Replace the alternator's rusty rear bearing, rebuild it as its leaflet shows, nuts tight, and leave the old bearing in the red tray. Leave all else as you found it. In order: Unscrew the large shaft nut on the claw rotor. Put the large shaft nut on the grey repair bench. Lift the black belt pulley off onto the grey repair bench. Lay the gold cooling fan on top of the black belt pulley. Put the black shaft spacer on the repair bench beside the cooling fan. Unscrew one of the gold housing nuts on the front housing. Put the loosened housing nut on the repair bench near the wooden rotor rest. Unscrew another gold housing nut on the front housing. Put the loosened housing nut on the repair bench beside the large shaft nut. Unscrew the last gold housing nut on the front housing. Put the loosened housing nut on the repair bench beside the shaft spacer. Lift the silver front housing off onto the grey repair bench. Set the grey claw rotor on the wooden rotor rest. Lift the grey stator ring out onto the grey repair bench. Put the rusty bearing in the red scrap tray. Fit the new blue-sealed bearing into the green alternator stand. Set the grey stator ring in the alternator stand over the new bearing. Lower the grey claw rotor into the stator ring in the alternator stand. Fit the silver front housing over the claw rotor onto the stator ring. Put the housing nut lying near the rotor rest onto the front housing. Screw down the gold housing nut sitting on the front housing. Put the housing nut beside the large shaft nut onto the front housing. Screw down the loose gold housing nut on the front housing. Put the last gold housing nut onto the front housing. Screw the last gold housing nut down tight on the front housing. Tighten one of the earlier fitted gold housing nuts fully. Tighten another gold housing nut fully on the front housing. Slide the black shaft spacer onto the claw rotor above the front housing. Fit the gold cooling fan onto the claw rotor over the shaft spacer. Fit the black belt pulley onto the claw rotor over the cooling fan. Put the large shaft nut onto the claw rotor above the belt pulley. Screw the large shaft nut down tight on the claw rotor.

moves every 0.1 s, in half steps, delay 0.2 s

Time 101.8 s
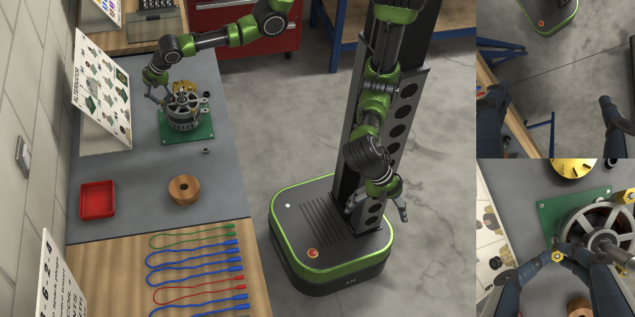C550 R423827597505600500600495498011t500485645i512513647m488513646e521756616 L584798450500600500596500472126t500575645i512426647m488426647e595761534

R501498504501638502500t500494500
R500498503501642502500t500497500i500504500
R502498503501642502500t500500501
R502496503503642500500t500501500
R504496502502642499500
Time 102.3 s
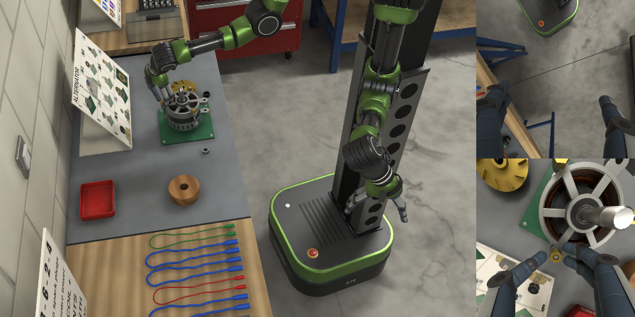C550 R424827597503600495557494418024t500478645i512519647m488519646e511751611 L584798450500600500596500471126t500575645i512426647m488426647e595761534

R504496502502642499500
R504498502502618499500t500505500i500495500m500496500
R503496505502574499500
Rt500505500i500494500m500496500
Rt500505500i500494500m500495500
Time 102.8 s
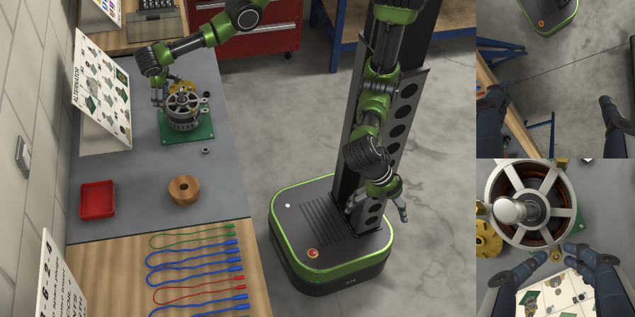C550 R424827597498600495465495407019t500481645i512517647m488518646e496741607 L584798450500600500596500471126t500575645i512426647m488426647e595761534

R501498502500476500500t500505500i500494500
R501498502500430500500t500505500i500497500m500495500
R500500500500388500500t500503498i500497498m500498499
R498500501500366500500t500508496i500493497m500495498
R498500501500360500500t500512494i500490495m500492496
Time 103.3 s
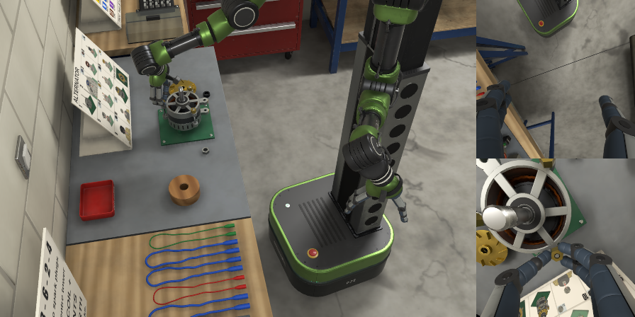C550 R424827598499600495478495403010t500486646i512512648m488513647e500744608 L584798450500600500596500471126t500575645i512426647m488426647e595761534

R498498501501358502500t500513494
R499498498500356503500m500492497
R499496498500356503500t500512495
R500496497500360503500
R500496497500366503500i500491497
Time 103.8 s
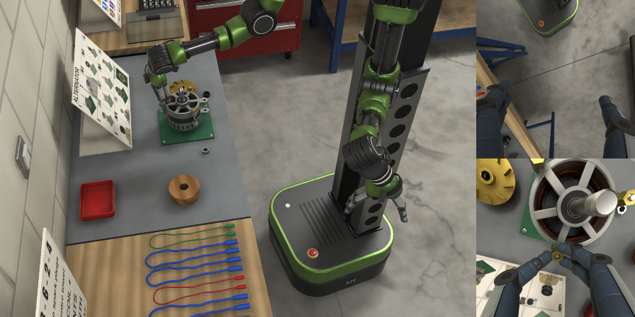C550 R423827597505600496572494431007t500487644i512511646m488512646e515753613 L584798450500600500596500471126t500575645i512426647m488426647e595761534

R500496497499384506500
R500492497499424506500
R500490500498462504500
hold
hold
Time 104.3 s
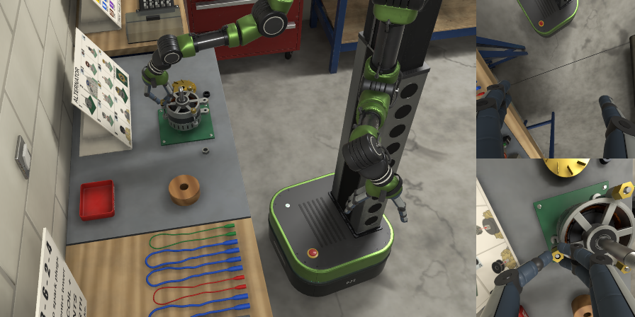C550 R423827597505600501600495505006t500488644i512511647m488512646e521756617 L584798450500600500596500471126t500575645i512426647m488426647e595761534

hold
R501498502500500500500
hold
R503498500
R503494500
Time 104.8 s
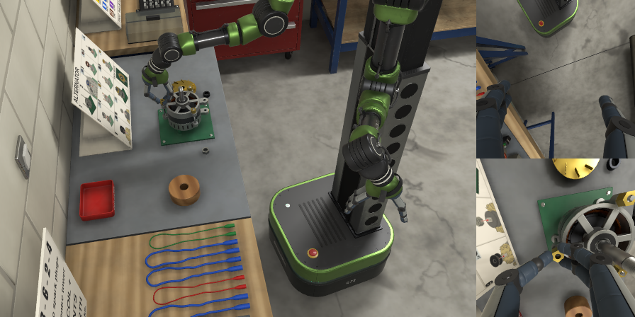C550 R423826597505600500600495508006t500488644i512511647m488512646e521756617 L584798450500600500596500471126t500575645i512426647m488426647e595761534

R503488500
R503478500t500510496i500489496
R503468500
R509466491500502500500
R518474477500506500500
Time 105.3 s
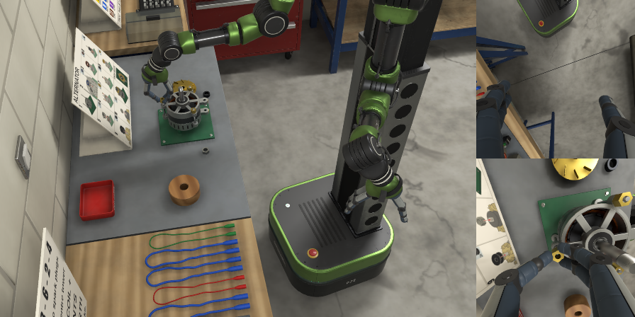C550 R423823597505600500600495508006t500488644i512511647m488512646e522756617 L584798450500600500596500471126t500575645i512426647m488426647e595761534

R534490454500510500500
R550506433500514500500
R560522416500518500500
R568534405500522500500
R571544400500522500500
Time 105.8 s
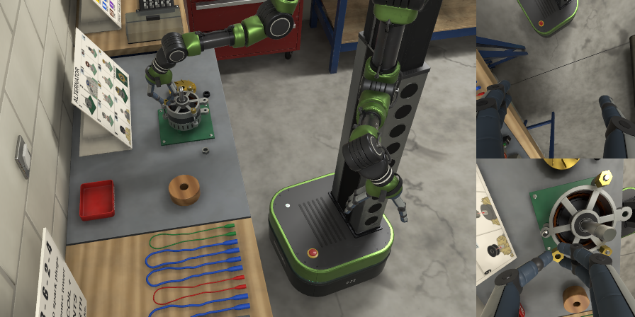C550 R430822586505600500600495500006t500488644i512511647m488512646e526758615 L584798450500600500596500471126t500575645i512426647m488426647e595761534

R571552400500522500500
R571560403500522500500
R568566405500522500500
R564574410497520500500
R560580416497520500500
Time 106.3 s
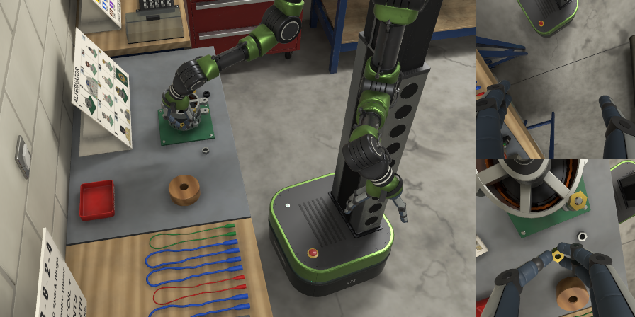C550 R445833565505600500599495484006t500488644i512511647m488512646e530758609 L584798450500600500596500471126t500575645i512426647m488426647e595761534

R552584431497516500500
R539584448500512500500
R525574470
R514558485
R507540495
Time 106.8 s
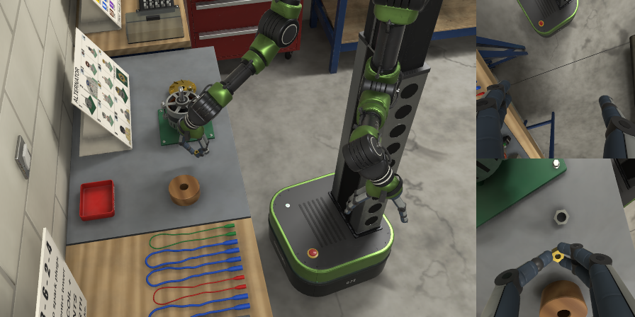C550 R455851551505600499596495473006t500488644i512511647m488512646e525754599 L584798449500600500596500471126t500575645i512426647m488426647e595761534

R503526500t500509497i500490496
R501516502498502501500t500504499i500495498m500497499
Rt500499500i500501500m500501500
Rt500499500i500502500m500502500
Rt500497500i500503500m500503500
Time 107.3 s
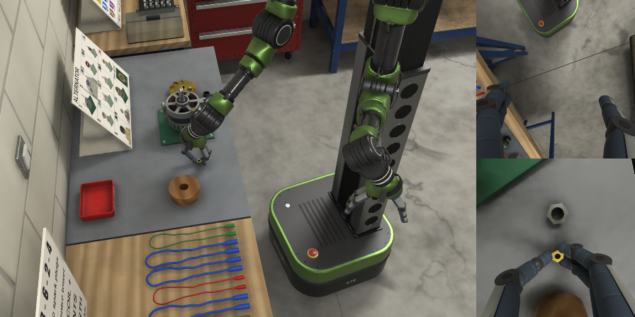C550 R455857550505600499596495472008t500487645i512512647m488512646e522752595 L584798450500600500596500471126t500575645i512426647m488426647e595761534

Rt500496500i500504500m500504500
Rt500494500i500507500m500506500
Rt500493500m500506500
Rt500493501i500503500m500503501
Rt500494501
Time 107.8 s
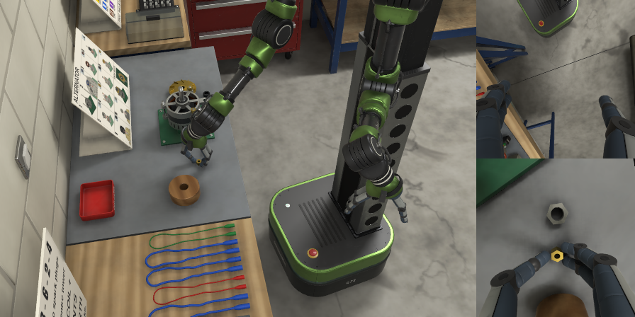C550 R455857550504600498596495472020t500481645i512519647m488518646e522752595 L584798449500600500596500471126t500575645i512426647m488426647e595761534

hold
R502500503
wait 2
R502488503t500499500i500500499m500500499
R501472504500502500500t500501501
R500448507500504500500t500502500m500501500
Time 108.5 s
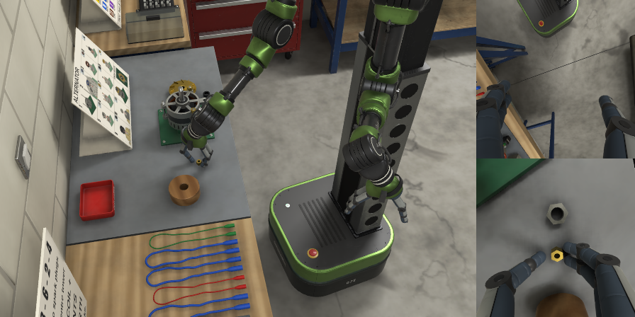C550 R455857551504600499596495472026t500476645i512519647m488519647e522752595 L584798449500600500596500471126t500575645i512426647m488426647e595761534

R499428513500508500500t500503500i500501500
R501414526500520500500
R499408537500532500500t500501500
R498416548500540500500
R497426551499544498500
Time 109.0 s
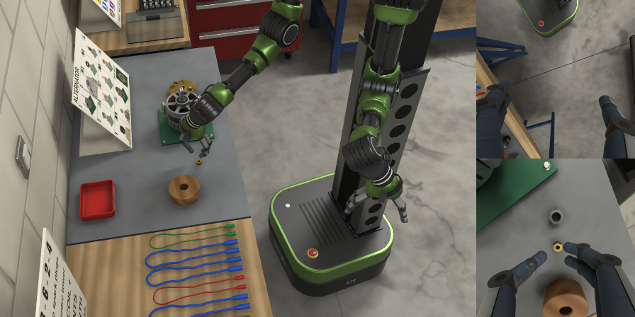C550 R455843554504600498593496462024t500479646i512520646m488520647e530757603 L584798450500600500596500471126t500575645i512426647m488426647e595761534

R497440554502544499500
R497448554502544499500
R497456554502546499500
R497460554500546500500
R498466556500546500500
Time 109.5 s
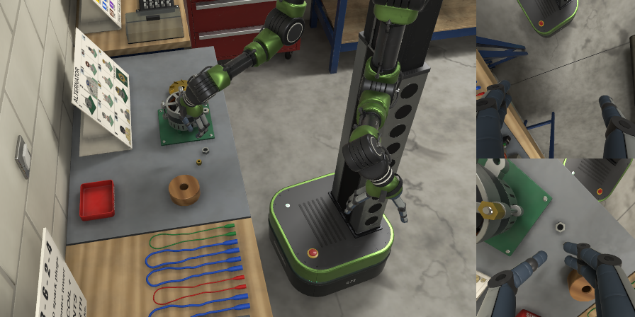C550 R454829565504600497576495435024t500479646i512520646m488520647e532758608 L584798450500600500596500471126t500575645i512426647m488426647e595761534

R498470556500544500500
R497474554502544499500
R495476552502544499500
R495480552502544499500
R495484552500544500500
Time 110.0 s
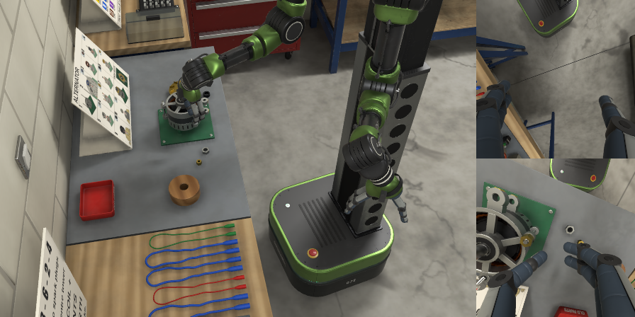C550 R453823576502600496550495414024t500479646i512520646m488520647e532759611 L584798450500600500596500471126t500575645i512426647m488426647e595761534

R498492548500540500500
R498500543500536500500
R500514532500526500500
R499526520500516500500
R501532512
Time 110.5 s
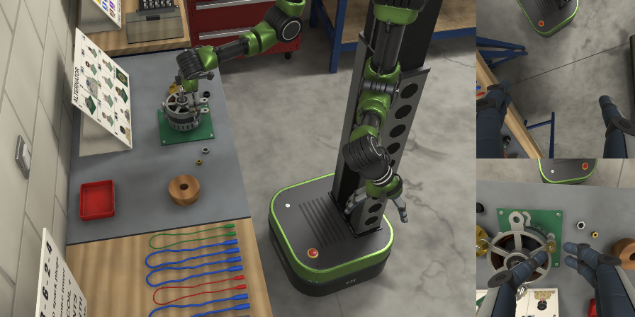C550 R452822586501600495524495403024t500479646i512520646m488520647e531759613 L584798450500600500596500471126t500575645i512426647m488426647e595761534

R501530504
R501520502
R503510500
hold
hold
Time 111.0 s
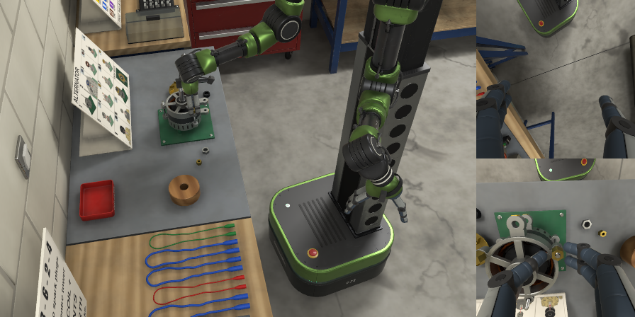C550 R452828587501600495521495402024t500479646i512520646m488520647e531759613 L584798450500600500596500471126t500575645i512426647m488426647e595761534

hold
hold
Rt500505500i500496500m500495500
R500498503
Rt500505500i500496500m500495500
R501498502500502500500t500506500i500496501m500495500
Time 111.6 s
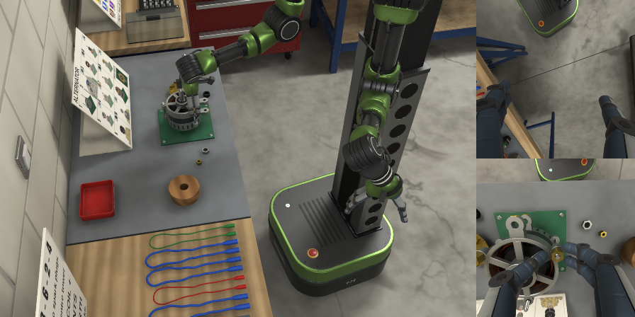C550 R452828587501600495521495402019t500481646i512518646m488517647e531759613 L584798450500600500596500471126t500575645i512426647m488426647e595761534

Rt500506499i500496500m500499499
R500500500500494500500t500507499i500495500m500500499
R500500500500456500500t500507499i500494500
R499500498500414500500t500507499i500499500
R495500496498382501500t500504498i500499499m500498499
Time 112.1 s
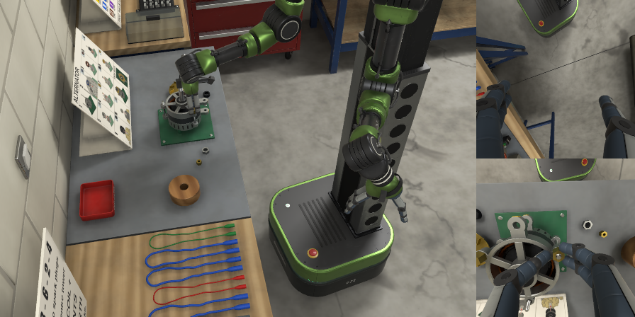C550 R452828587502600495526495404014t500484647i512513647m488518647e531759613 L584798450500600500596500471126t500575645i512426647m488426647e595761534

R491498494498368501500t500508496i500497498m500494498
R487498489498364504500t500513494i500493497m500490497
R484496484496364505500t500516493i500491496m500488496
R484498482496366505500t500510496
R492498486497374502500t500508497i500497499m500492498
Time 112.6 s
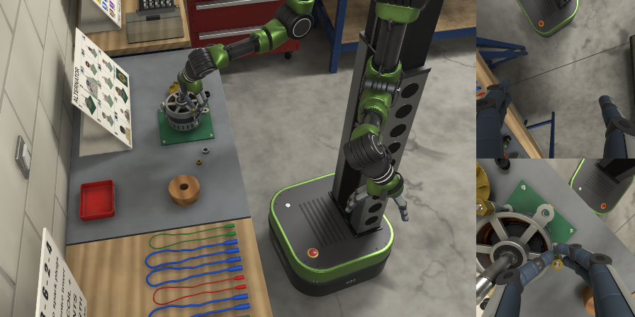C550 R452828588506600499592494461005t500490644i512506644m488516646e542761619 L585797450500600500596500471126t500575645i512426647m488426647e595761534

R500498490498408504500t500503499i500502501m500497499
R503496493498454504500t500499500i500505502m500501500
R507498495498518504500t500497500i500506502m500502500
R508500497498572501500t500497500i500508502m500503500
R507500500499610498500t500496500i500509502m500504500
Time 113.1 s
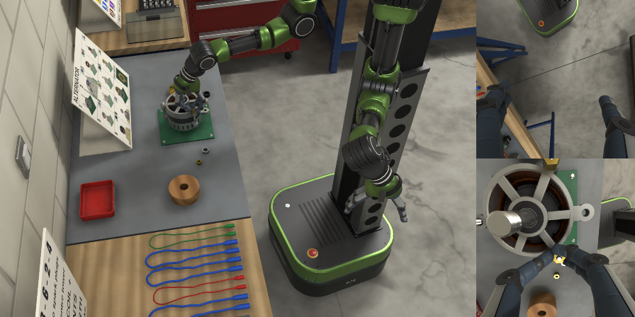C550 R451828586505600501599495514006t500487645i512503643m488518647e545762621 L584798450500600500596500472126t500575645i512426647m488426647e595761534

R504500499500632500500t500494500i500515503m500502500
R503500500501640502500t500494500i500517504m500499500
R501498502502644503500t500494501i500515503
R502498503501644502500t500495501i500506502m500499500
R503498505503642500500i500499500
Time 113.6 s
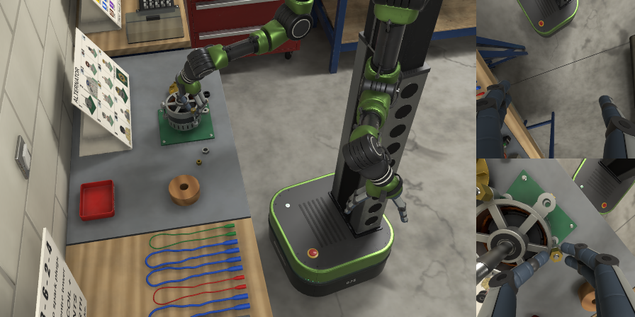C550 R452828586504600496572494431023t500480645i512520646m488520647e538761617 L584798449500600500596500472126t500575645i512426647m488426647e595761534

R503500505502642499500
R503500505502640499500m500498500
R503498505502610499500t500504500i500495500m500495500
R506500505500566497500t500505500i500495500m500495500
Rt500505500i500495500m500495500
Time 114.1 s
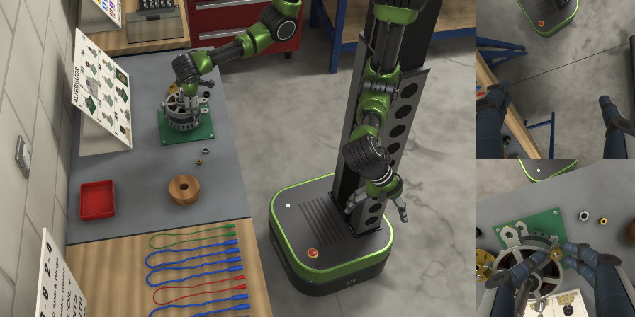C550 R452828587499600495480495402024t500477645i512519647m488518647e526757611 L584798450500600500596500471126t500575645i512426647m488426647e595761534

R503500500500506500500t500505500i500495500m500495500
R501500502500466500500t500505500i500495500m500499500
R498500501500420500500t500505500i500495500
R498500501500382500500t500505500i500500499
R498500501500364500500t500501500i500498499m500497499
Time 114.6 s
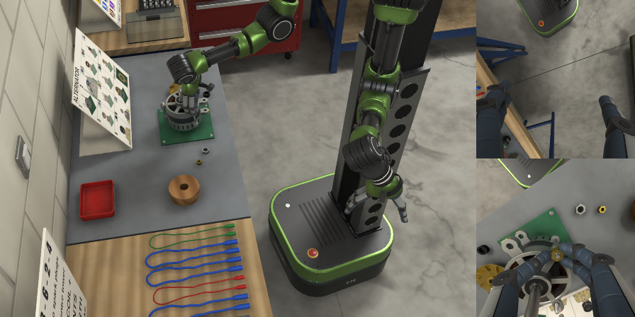C550 R452828587499600495486495401011t500485645i512513647m488514647e526757611 L584798450500600500596500472126t500575645i512426647m488426647e595761534

R498500501500358500500t500505498i500495498m500493498
R497500500501358502500t500509496i500490497m500489496
R497500500500358503500t500512494i500489496m500488495
R499500498500358503500i500491497m500489496
R499498498498360504500t500512495
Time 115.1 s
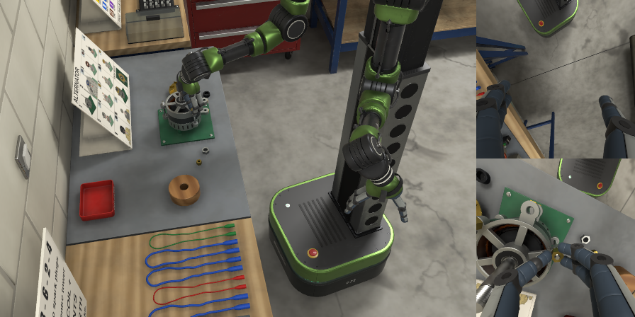C550 R452828587505600497576494435008t500486645i512511646m488513647e538761617 L584798450500600500596500471126t500575645i512426647m488426647e595761534

R498498497498364504500
R498498497498392504500t500506498i500496499m500495498
R499498498500434503500t500501500i500501500m500501500
Rt500499500i500502500m500502500
Rt500497500i500502500m500502500
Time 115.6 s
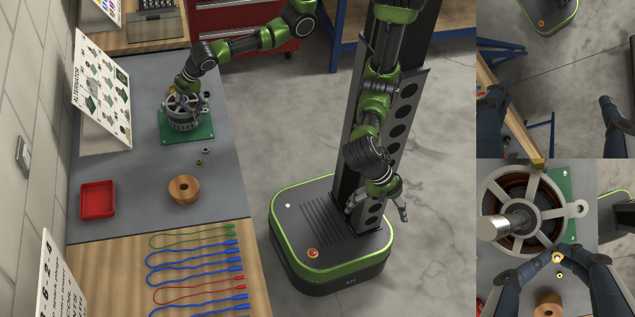C550 R451828586505600501599495516010t500486645i512511647m488514647e545762621 L584798450500600500596500471126t500575645i512426647m488426647e595761534

Rt500496500i500503500m500503500
Rt500496500i500503500m500503500
Rt500498500m500503500
hold
R503498500498508501500i500503500m500502500
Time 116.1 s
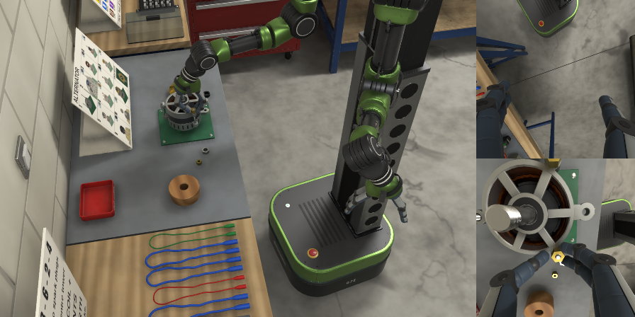C550 R451828586505600501598495520018t500481645i512516647m488518647e545762621 L584798450500600500596500471126t500575645i512426647m488426647e595761534

R504500502500540500500t500499500i500503500
R504500502500578500500
R504500502500606500500
R502500503500616500500t500499501i500501500
R500498503501620502500t500498501
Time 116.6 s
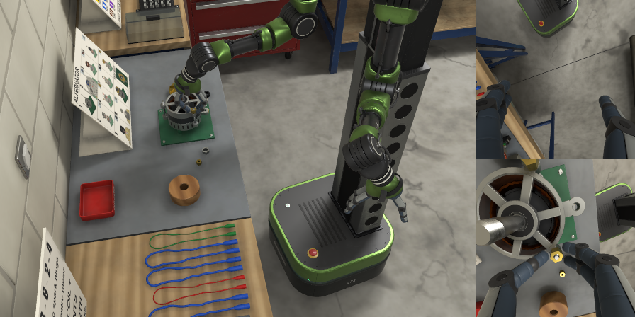C550 R452828586506600499599494484021t500481645i512519647m488519647e544762620 L584798450500600500596500472126t500575645i512426647m488426647e595761534

R501498504501622502500
R502500503501622502500
R502500503500616500500t500503501i500496500m500495500
R501500504500582500500t500505500i500495500m500494500
R501500504t500505500i500495500m500494500
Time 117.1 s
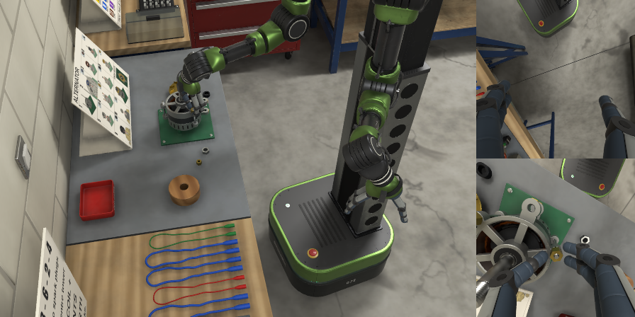C550 R452828586502600495551495414021t500481646i512519647m488519647e535760615 L584798449500600500596500471126t500575645i512426647m488426647e595761534

Rt500506500i500495500m500494500
R502500503502504499500t500505500i500495500m500499500
Rt500505500i500499500m500499499
R503500500500494500500t500503499i500497499m500495498
R502500499499460498500t500507496i500493497m500490496
